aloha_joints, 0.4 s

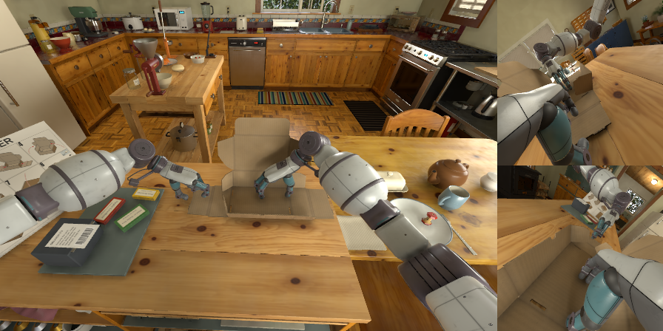R joints 64 21 -46 77 78 -83 -62, 718 -7 22, 1 1 -100, -16 99 1, 80, tips 22 8 153, 30 108 154, 6 109 154. L joints 59 57 -53 87 114 -63 -75, 655 297 23, 4 -21 -98, -11 97 -21, 33, tips 24 -21 138, 23 -96 140, 8 -54 93. Torso joints 524. Base. Head 9 41. Camera 160 13 647, 75 11 -66, 15 -99 0
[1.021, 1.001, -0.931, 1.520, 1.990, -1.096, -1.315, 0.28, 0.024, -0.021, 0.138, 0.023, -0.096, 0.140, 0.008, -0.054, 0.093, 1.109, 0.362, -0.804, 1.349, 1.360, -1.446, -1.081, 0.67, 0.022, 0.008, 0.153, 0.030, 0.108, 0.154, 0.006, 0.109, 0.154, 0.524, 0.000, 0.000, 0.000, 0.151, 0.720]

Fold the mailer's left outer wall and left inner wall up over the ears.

[1.024, 0.993, -0.931, 1.507, 1.988, -1.099, -1.319, 0.28, 0.023, -0.021, 0.138, 0.023, -0.096, 0.140, 0.009, -0.055, 0.094, 1.096, 0.356, -0.803, 1.314, 1.367, -1.434, -1.112, 0.55, 0.023, 0.014, 0.154, 0.030, 0.108, 0.154, 0.007, 0.108, 0.156, 0.522, 0.000, 0.000, 0.000, 0.151, 0.720]
